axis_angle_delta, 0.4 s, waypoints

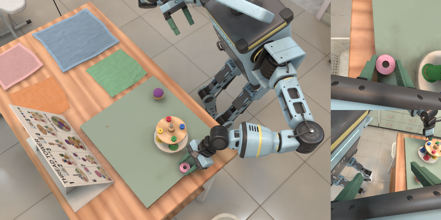R 326 -61 275, -21 74 -64, 83 48 28, 110. L 561 432 40, 63 0 -78, 0 -100 0, 42. Base. Camera 816 772 1202, -22 -46 -86, -90 43 0

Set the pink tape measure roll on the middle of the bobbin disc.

left position: 0.0 -0.2 2.7; rotation: -0.18 0.31 -0.93 0.1; gripper: 3.3
